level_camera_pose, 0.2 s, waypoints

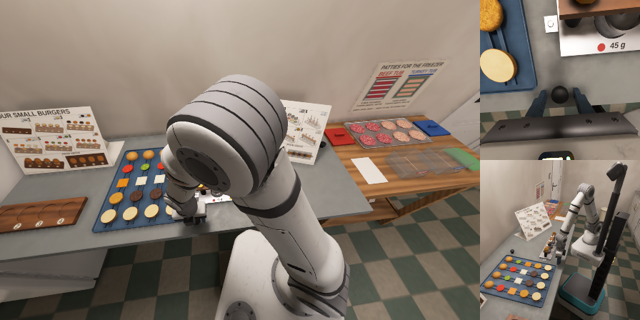R -178 658 213, -1 100 0, 99 0 13, 52. Base. Head 15 52. Camera 684, 0 78 62, 100 0 0
R455665303499600500599500513052 B500500500 E500500

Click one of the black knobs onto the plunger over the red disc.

R455665303499600500599500513024
